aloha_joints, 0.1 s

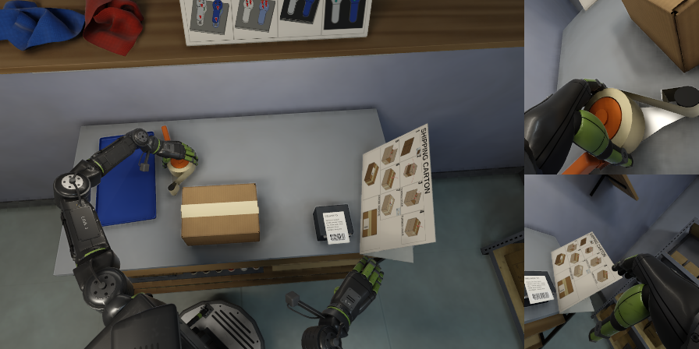R joints 83 63 -61 139 41 -86 69, 468 -213 331, 50 -1 -87, 87 0 50, 96, tips 15 -13 123, 21 105 124, 4 106 125, -13 107 122, -28 103 103. L joints 82 75 -109 63 142 -49 -79, 467 527 36, 3 0 -100, -75 66 -2, 96, tips 14 12 123, 21 -111 120, 4 -111 124, -13 -108 121, -28 -104 103. Torso joints 458. Base. Camera 197 -126 1237, 34 28 -90, 66 -75 1
[1.436, 1.315, -1.899, 1.099, 2.481, -0.861, -1.378, 1.00, 0.014, 0.012, 0.123, 0.021, -0.111, 0.120, 0.004, -0.111, 0.124, -0.013, -0.108, 0.121, -0.028, -0.104, 0.103, 1.443, 1.097, -1.056, 2.424, 0.715, -1.506, 1.197, 1.00, 0.015, -0.013, 0.123, 0.021, 0.105, 0.124, 0.004, 0.106, 0.125, -0.013, 0.107, 0.122, -0.028, 0.103, 0.103, 0.458, 0.000, 0.000, 0.000]

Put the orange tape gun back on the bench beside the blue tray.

[1.432, 1.320, -1.898, 1.103, 2.486, -0.857, -1.383, 1.00, 0.014, 0.020, 0.120, 0.021, -0.121, 0.113, 0.004, -0.120, 0.117, -0.013, -0.116, 0.116, -0.028, -0.111, 0.097, 1.443, 1.096, -1.056, 2.425, 0.716, -1.506, 1.197, 1.00, 0.015, -0.013, 0.123, 0.021, 0.105, 0.124, 0.004, 0.106, 0.126, -0.012, 0.106, 0.122, -0.028, 0.104, 0.102, 0.458, 0.000, 0.000, 0.000]
